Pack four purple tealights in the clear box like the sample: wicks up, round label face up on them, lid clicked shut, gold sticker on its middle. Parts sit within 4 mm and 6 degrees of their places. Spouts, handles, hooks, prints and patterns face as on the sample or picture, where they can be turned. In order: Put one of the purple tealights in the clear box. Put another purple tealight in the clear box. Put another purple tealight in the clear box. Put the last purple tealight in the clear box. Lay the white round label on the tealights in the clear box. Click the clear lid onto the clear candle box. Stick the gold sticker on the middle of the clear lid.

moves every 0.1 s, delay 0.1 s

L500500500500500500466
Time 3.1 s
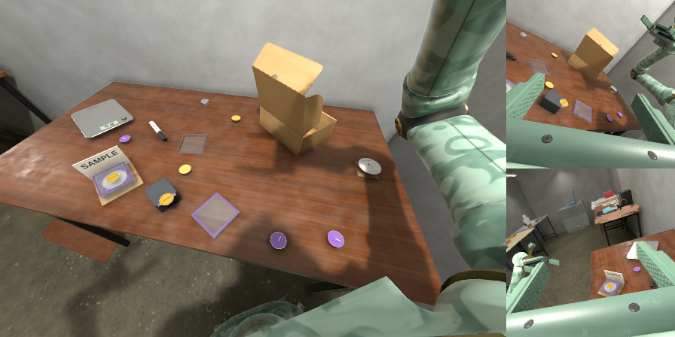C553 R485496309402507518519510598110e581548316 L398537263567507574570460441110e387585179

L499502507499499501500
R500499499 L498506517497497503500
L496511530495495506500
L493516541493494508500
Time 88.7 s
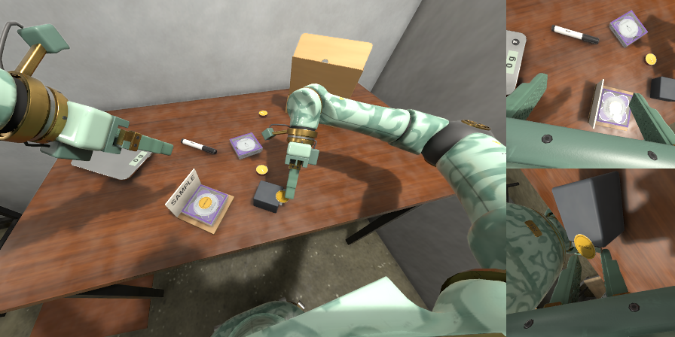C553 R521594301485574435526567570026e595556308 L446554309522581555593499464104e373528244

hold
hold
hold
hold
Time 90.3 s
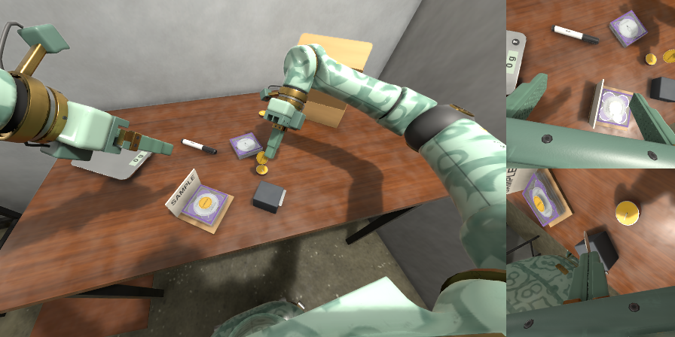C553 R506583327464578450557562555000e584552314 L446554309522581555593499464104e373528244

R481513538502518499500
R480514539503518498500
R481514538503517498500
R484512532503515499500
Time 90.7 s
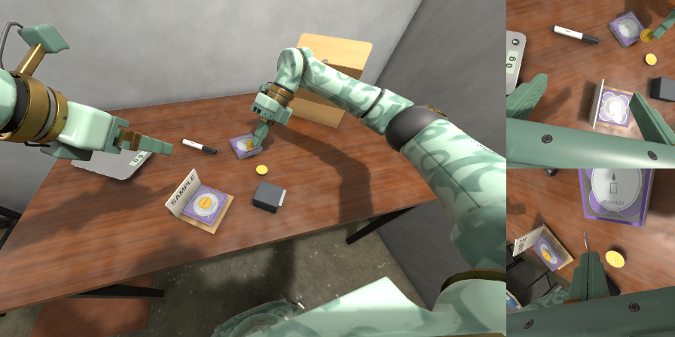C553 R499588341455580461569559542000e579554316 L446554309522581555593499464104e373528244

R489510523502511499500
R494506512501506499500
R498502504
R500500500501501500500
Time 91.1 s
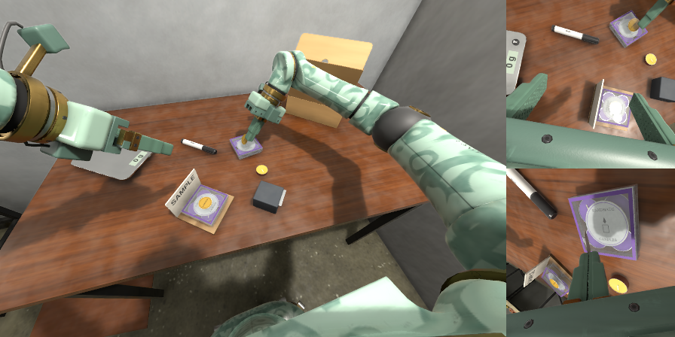C553 R495591350452582468575557533000e573555317 L446554309522581555593499464104e373528244

hold
hold
R498505502
R497510505500499500500
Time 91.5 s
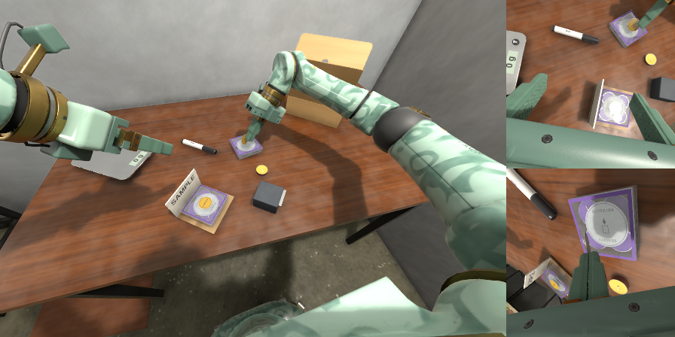C553 R495592350452582469575557533000e573555317 L446554309523581555593499464104e373528244

R498509504502499496500
R500505501505500491500
R501502500507500487500e491492503 L501499499
R503502501508500484500
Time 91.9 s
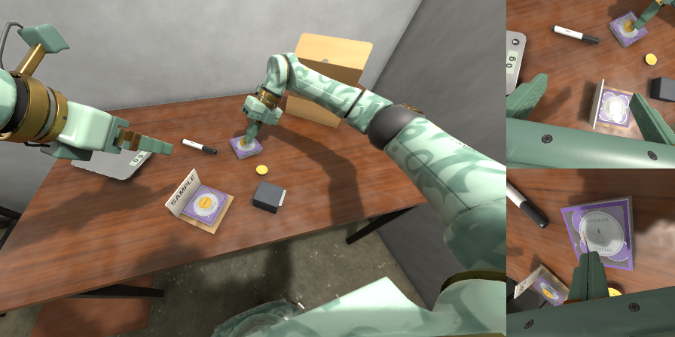C553 R494595351462588473581546537000e569554318 L447554309522581555593499464104e373528245

R503502501508500482500
R502503500508500482500
R502503500508501482500
R501503500508501482500
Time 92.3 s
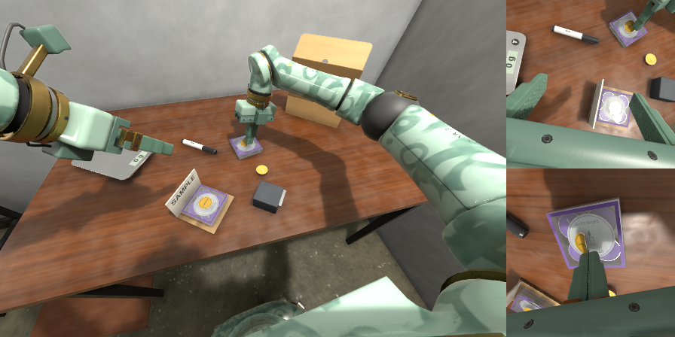C553 R495597352483597483589523540000e564549320 L447554309522581555593499464104e373528245

R500504499509500482500
R500505499508500483500
R500509499505500489500
R500512500
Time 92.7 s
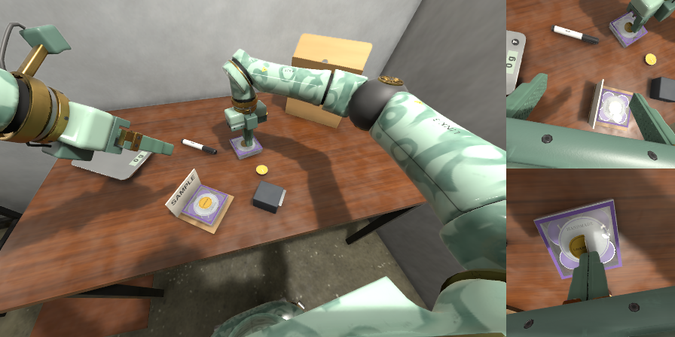C553 R495599352509599495591494541000e554542321 L447554309522581555593499464104e374528245

R501512500
hold
hold
R501509499
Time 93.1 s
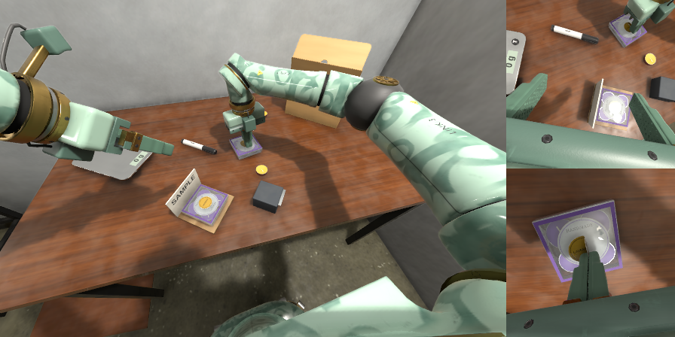C553 R495600352509599496591493541000e553543321 L447554309522581555593499464104e373528245

hold
hold
R501509499
hold
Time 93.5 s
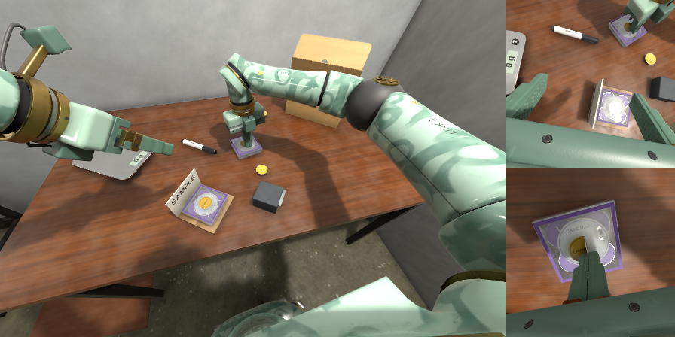C553 R495600352509599496591493541000e553543321 L447554309522581555593499464104e373528245

hold
R501510499499500500510
R501510499499500500507
hold
R501510499499500499500
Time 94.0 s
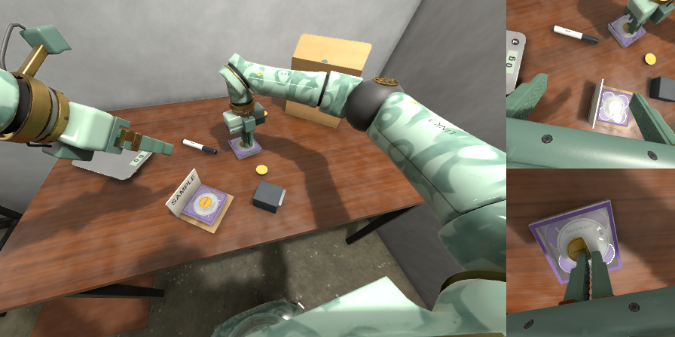C553 R495600352509600496591493541004e554543321 L447554309522581555593499464104e373528245

hold
hold
hold
hold
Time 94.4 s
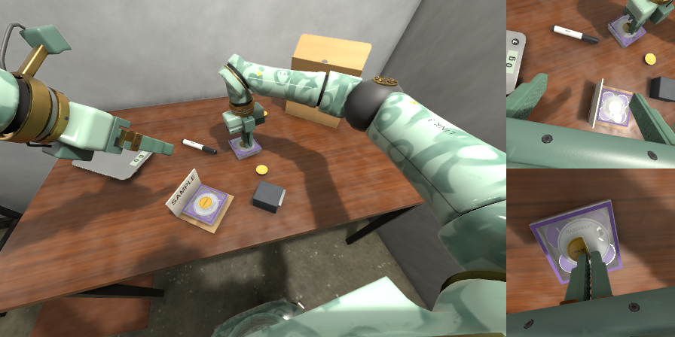C553 R495600352509599496591493541004e553543321 L447554309522581555593499464104e373528245

R502509499499500500506
hold
hold
hold
hold
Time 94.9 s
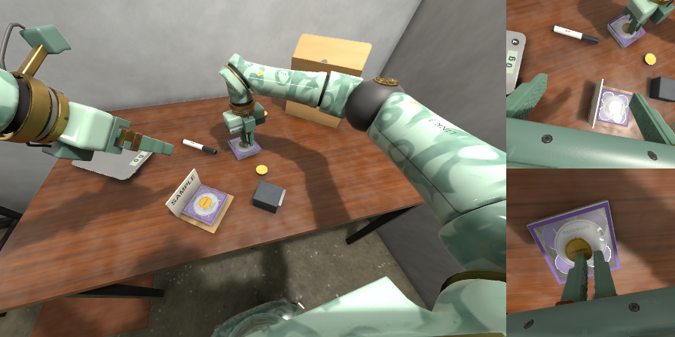C553 R495600352509600496591493541010e554543321 L447554309522581555593499464104e373528245

hold
R502509499499500499504
R502510499
hold
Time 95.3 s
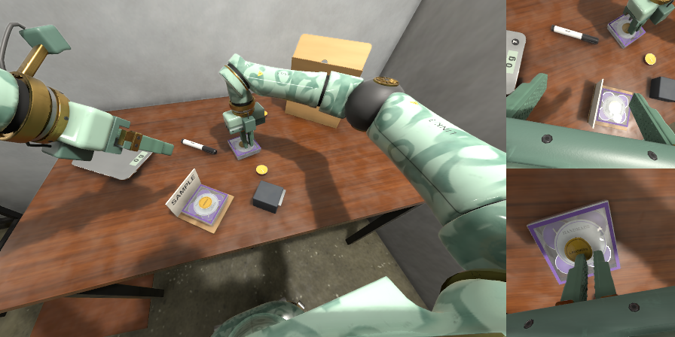C553 R495600352509600496591493541013e554543321 L447554309522581555593499464104e373528245

hold
hold
hold
R501500499
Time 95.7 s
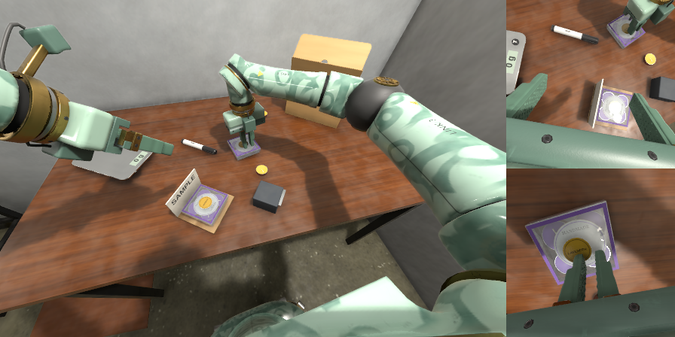C553 R495600352509600497591493541013e554543321 L447554309522581555593499464104e373528245

R500492500498499500500
R494493500496499503500
R489500499495500506500
R491509499496500504500
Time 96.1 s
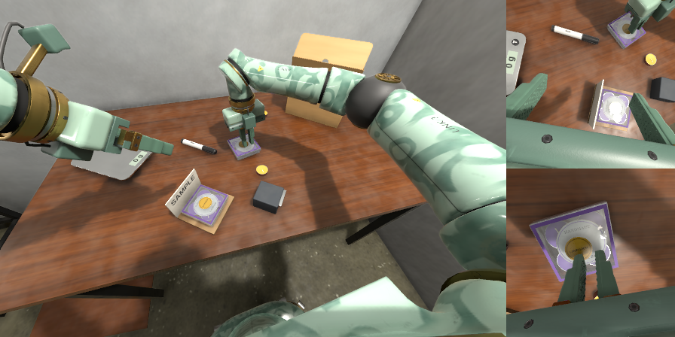C553 R494598352508600494591496541014e553542321 L447554309523581555593499464104e373528245

R496512499
R500508499
R501509499
R501509499501500496500
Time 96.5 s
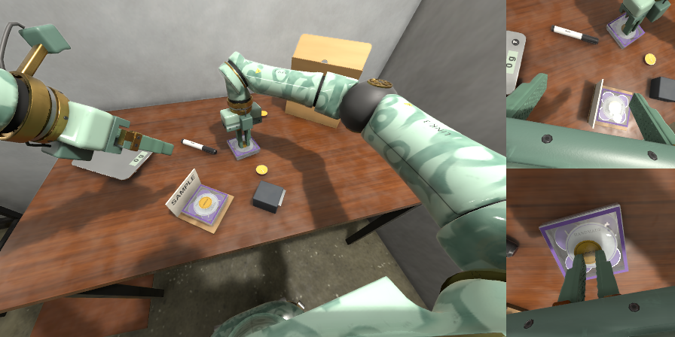C553 R491600352504600491591500541014e551544321 L447554309522581555593499464104e373528245

R501508499502500493500
R501508500502500494500
hold
hold
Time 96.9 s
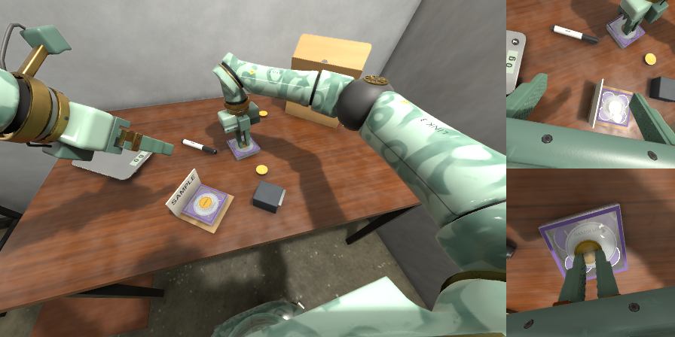C553 R491600352510599494591493541013e549542321 L447554309522581555593499464104e373528245

R502509499499500499494
hold
R502509500
hold
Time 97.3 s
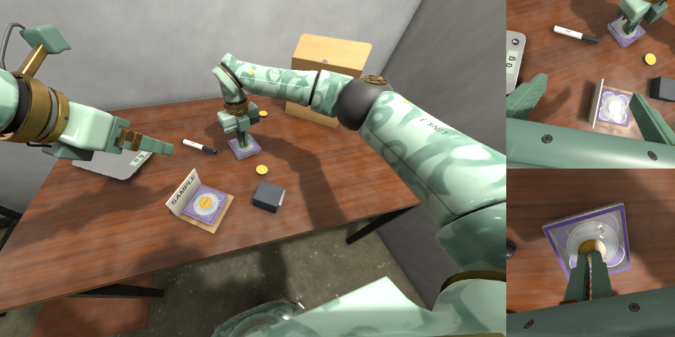C553 R491600352510599494591493541005e548542321 L447554309522581555593499464104e373528245

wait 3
R502500500
R502491500
R501483500
R500478499
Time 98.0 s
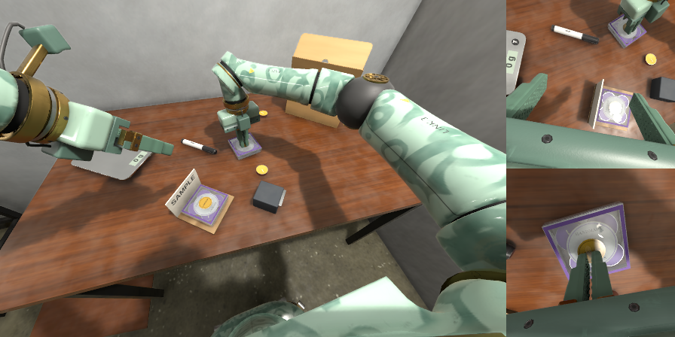C553 R491598352511599493591493541005e549540320 L447554309523581554593499464104e373528244

R500486499
hold
R501500499
hold
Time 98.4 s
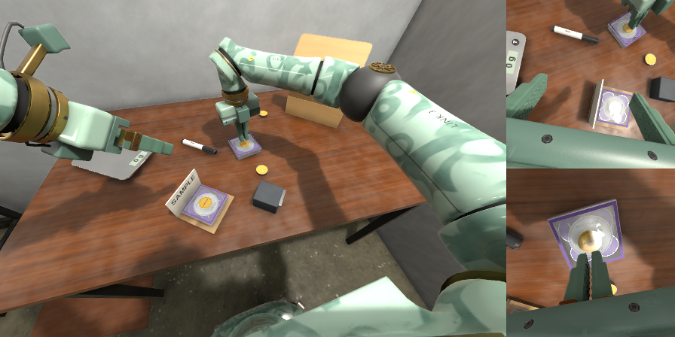C553 R491593352511599493591493541005e549538321 L447554309523581555593499464104e373528245

hold
R502488497500500500540
R504476493500500500540
R511467482500500501540e521486501
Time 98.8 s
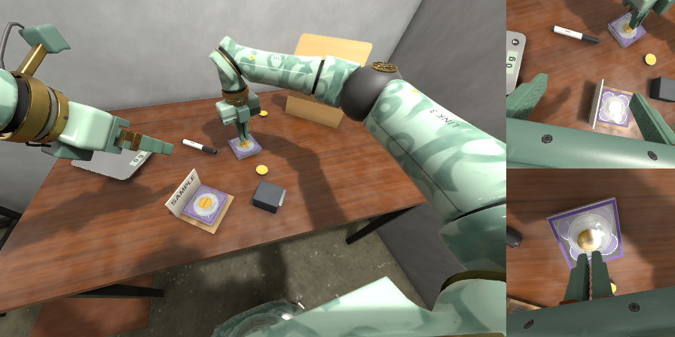C553 R492591351511599493591493541007e549536321 L447554309523581555593499464104e373528244

R517466472500500500540e528487501
R518471472500500500533
R514478478
R508487487
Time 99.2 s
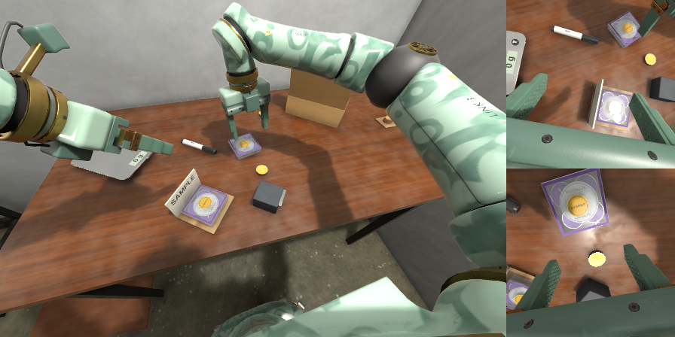C553 R498576341510599494591493542080e561529321 L447554309523581555593499464104e373528245

R503495495
hold
hold
hold
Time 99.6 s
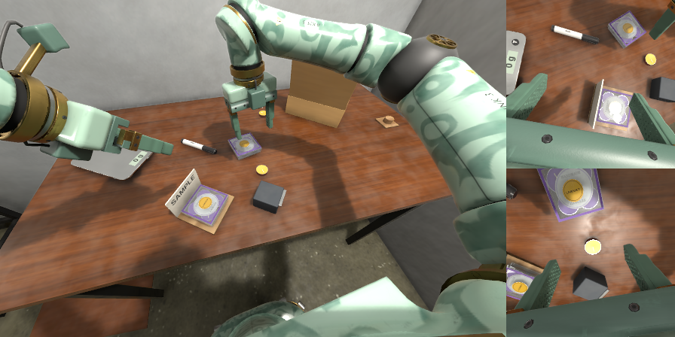C553 R499574339510599493591493542080e562528321 L447554309523581555593499464104e373528245

hold
hold
hold
hold
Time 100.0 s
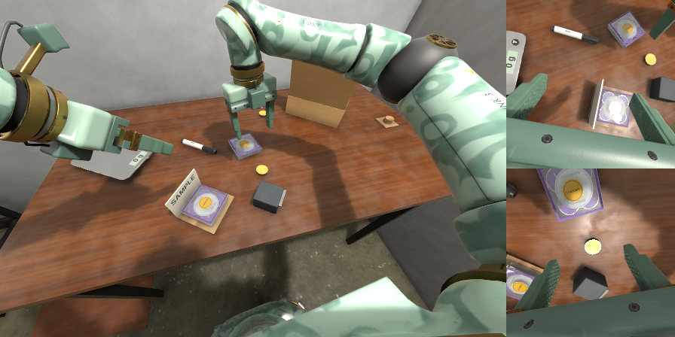C553 R499574339510599493591493542080e562528321 L447554309523581555593499464104e373528245

hold
hold
hold
hold
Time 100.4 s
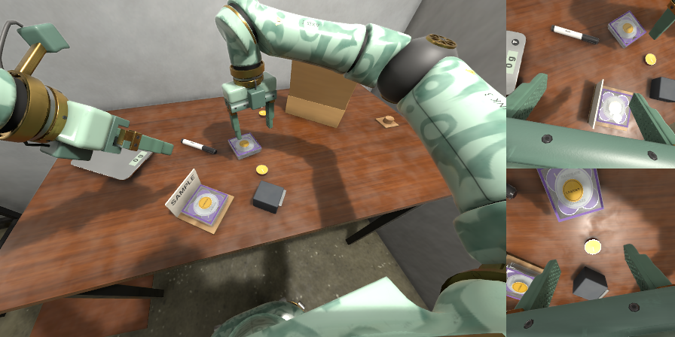C553 R499574339510599493591493542080e562528321 L447554309523581555593499464104e373528245

done
